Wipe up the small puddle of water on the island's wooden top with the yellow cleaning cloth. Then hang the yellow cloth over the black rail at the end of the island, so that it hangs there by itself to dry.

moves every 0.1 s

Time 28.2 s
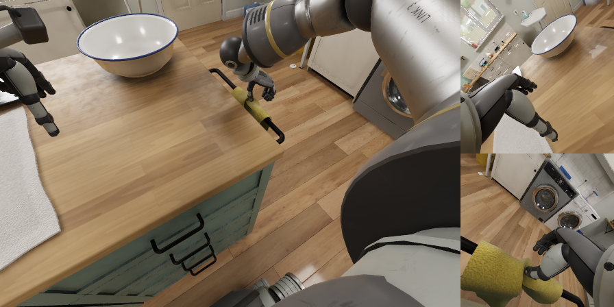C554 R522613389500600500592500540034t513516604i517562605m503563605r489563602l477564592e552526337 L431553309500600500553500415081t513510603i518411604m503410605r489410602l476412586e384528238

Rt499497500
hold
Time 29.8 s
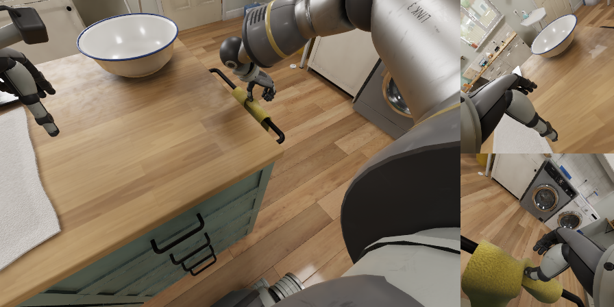C554 R522613389500600500592500540034t512515604i517562605m503563605r489563602l477564592e552526337 L431553309500600500553500415081t513510603i518411604m503410605r489410602l476412586e384528238

hold
hold
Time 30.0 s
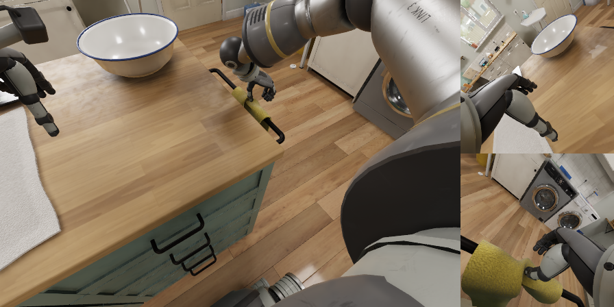C554 R522613389500600500592500540034t512516604i517562605m503563605r489563602l477564592e552526337 L431553309500600500553500415081t513510603i518411604m503410605r489410602l476412586e384528238

Rt500501501
hold
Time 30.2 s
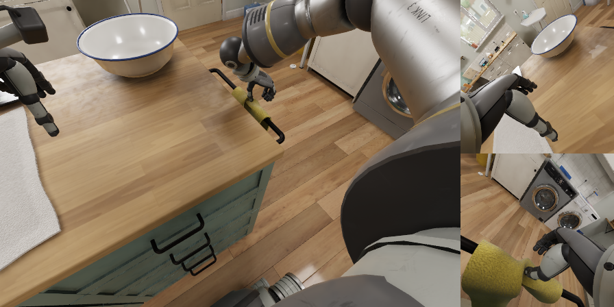C554 R522613389500600500592500540034t512516605i517562605m503563605r489563602l477564592e552526337 L431553309500600500553500415081t513510603i518411604m503410605r489410602l476412586e384528238

hold
Rt500501500
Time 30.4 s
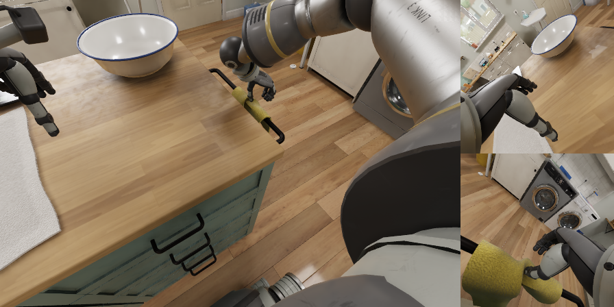C554 R522613389500600500592500540034t512516605i517562605m503563605r489563602l477564592e552526338 L431553309500600500553500415081t513510603i518411604m503410605r489410602l476412586e384528238

hold
hold
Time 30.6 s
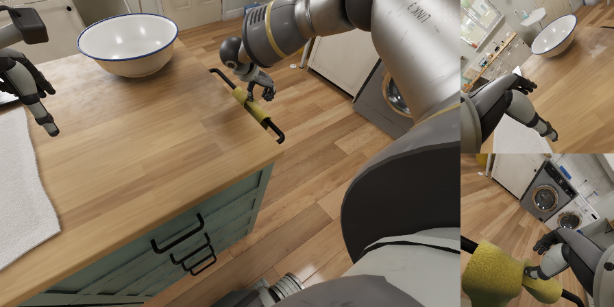C554 R522613389500600500592500540033t512516605i517562605m503563605r489563602l477564592e552526338 L431553309500600500553500415081t513510603i518411604m503410605r489410602l476412586e384528238

hold
hold
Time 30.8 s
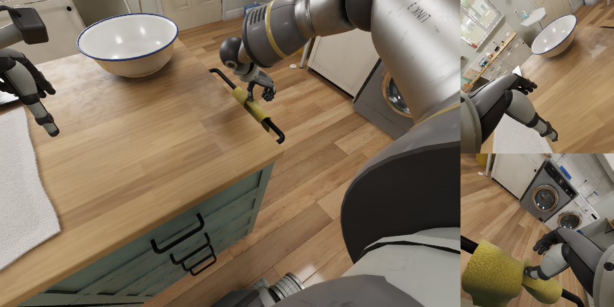C554 R522613389500600500592500540033t512516605i517562605m503563605r489563602l477564592e552526337 L431553309500600500553500415081t513510603i518411604m503410605r489410602l476412586e384528238

hold
hold
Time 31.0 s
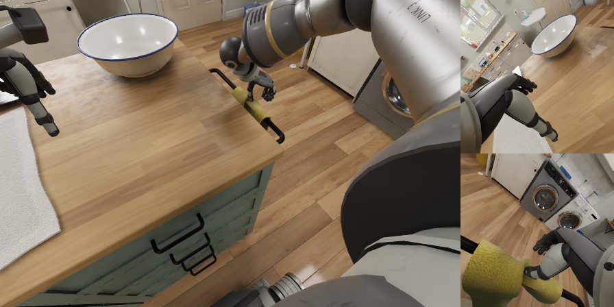C554 R522613389500600500592500540033t512516605i517562605m503563605r489563602l477564592e552526337 L431553309500600500553500415081t513510603i518411604m503410605r489410602l476412586e384528238

hold
hold
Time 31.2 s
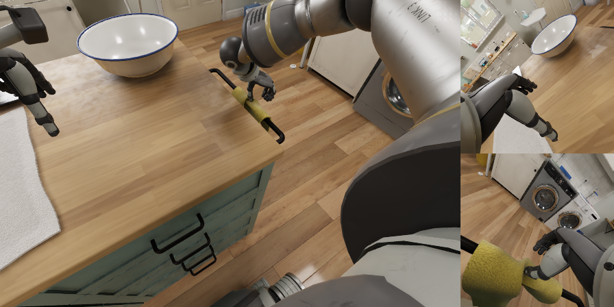C554 R522613389500600500592500540033t512516605i517562605m503563605r489563602l477564592e552526337 L431553309500600500553500415081t513510603i518411604m503410605r489410602l476412586e384528238

Rt500501499
hold
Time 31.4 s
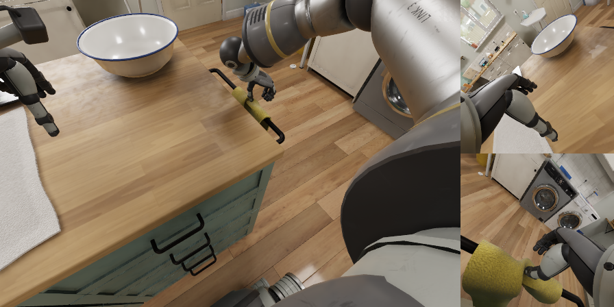C554 R522613389500600500592500540033t513517604i517562605m503563605r489563602l477564592e552526337 L431553309500600500553500415081t513510603i518411604m503410605r489410602l476412586e384528238

hold
hold
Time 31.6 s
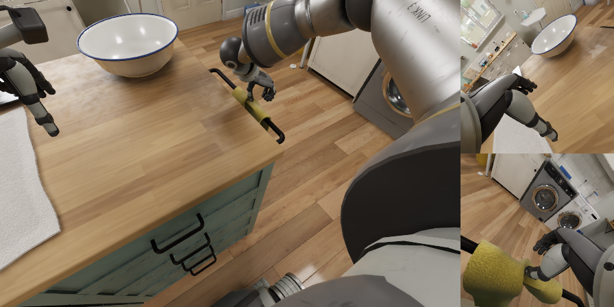C554 R522613389500600500592500540033t513517604i517562605m503563605r489563602l477564592e552526337 L431553309500600500553500415081t513510603i518411604m503410605r489410602l476412586e384528238

hold
hold
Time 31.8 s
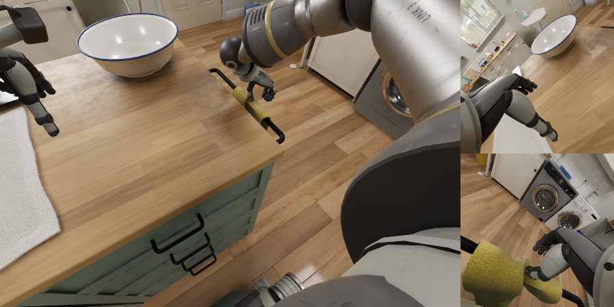C554 R522613389500600500592500540033t513517604i517562605m503563605r489563602l477564592e552526337 L431553309500600500553500415081t513510603i518411604m503410605r489410602l476412586e384528238

Rt500500501
hold
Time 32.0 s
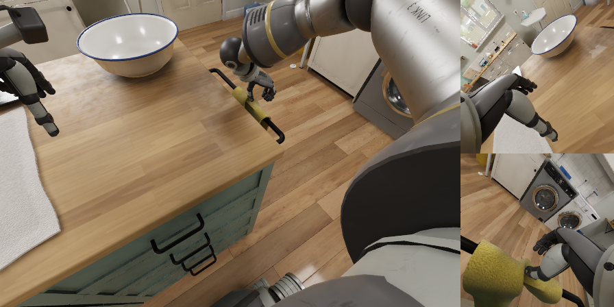C554 R522613389500600500592500540033t513517604i517562605m503563605r489563602l477564592e552526337 L431553309500600500553500415081t513510603i518411604m503410605r489410602l476412586e384528238

hold
Rt500499500
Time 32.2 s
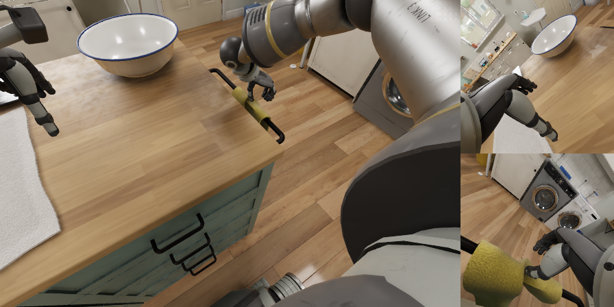C554 R522613389500600500592500540032t513517605i517562605m503563605r489563602l477564592e552526337 L431553309500600500553500415081t513510603i518411604m503410605r489410602l476412586e384528238

hold
hold
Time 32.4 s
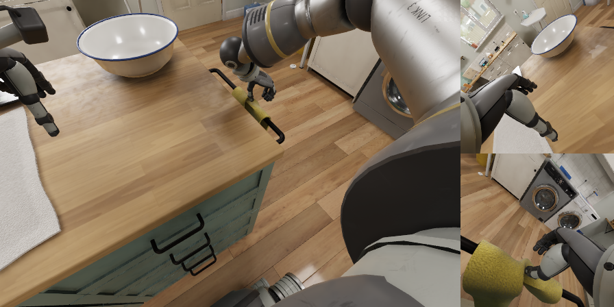C554 R522613389500600500592500540033t513517604i517562605m503563605r489563602l477564592e552526337 L431553309500600500553500415081t513510603i518411604m503410605r489410602l476412586e384528238

hold
hold
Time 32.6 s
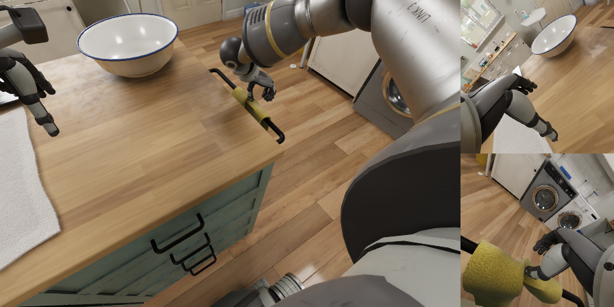C554 R522613389500600500592500540033t513517604i517562605m503563605r489563602l477564592e552526337 L431553309500600500553500415081t513510603i518411604m503410605r489410602l476412586e384528238

Rt500498500
hold
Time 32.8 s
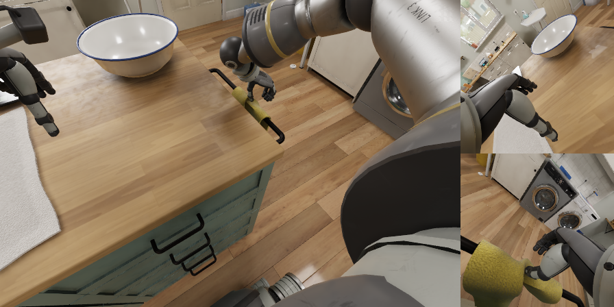C554 R522613389500600500592500540033t513517604i517562605m503563605r489563602l477564592e552526337 L431553309500600500553500415081t513510603i518411604m503410605r489410602l476412586e384528238

hold
hold
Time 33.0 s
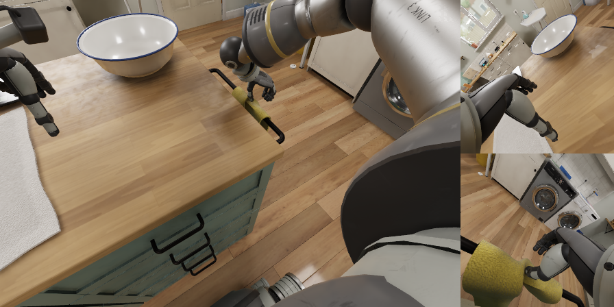C554 R522613389500600500592500540033t512517604i517562605m503563605r489563602l477564592e552526337 L431553309500600500553500415081t513510603i518411604m503410605r489410602l476412586e384528238

hold
hold
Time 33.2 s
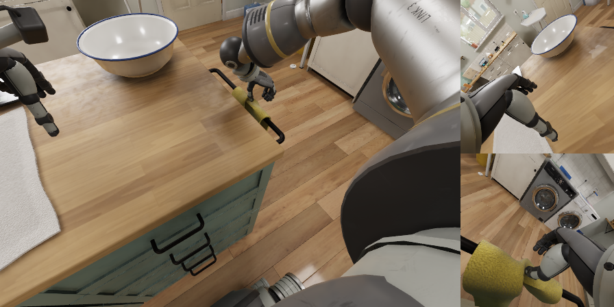C554 R522613389500600500592500540033t512517604i517562605m503563605r489563602l477564592e552526337 L431553309500600500553500415081t513510603i518411604m503410605r489410602l476412586e384528238

Rt501498501
hold
